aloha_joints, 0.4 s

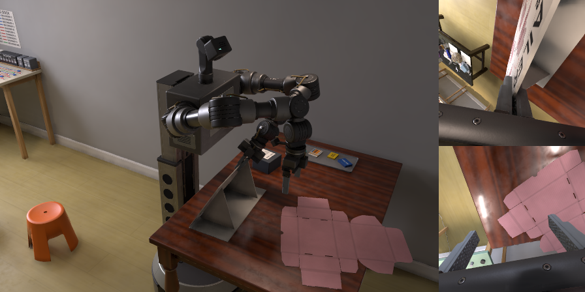R joints 122 28 -115 86 -84 29 144, 570 -269 360, 0 0 -100, 0 100 0, 110. L joints 100 0 -101 114 -41 18 128, 280 -114 241, -45 -39 -81, 87 1 -49, 3. Torso joints 743. Base. Camera 921 -1431 1184, -42 76 -50, 87 49 1
[1.747, -0.005, -1.768, 1.992, -0.722, 0.319, 2.232, 0.03, 2.134, 0.482, -2.000, 1.503, -1.463, 0.503, 2.511, 1.00, 0.743, 0.000, 0.000, 0.000]

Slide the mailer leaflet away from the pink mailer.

[1.745, -0.069, -1.743, 2.166, -0.727, 0.276, 2.235, 0.00, 2.132, 0.482, -1.999, 1.506, -1.461, 0.499, 2.515, 1.00, 0.745, 0.000, 0.000, 0.000]
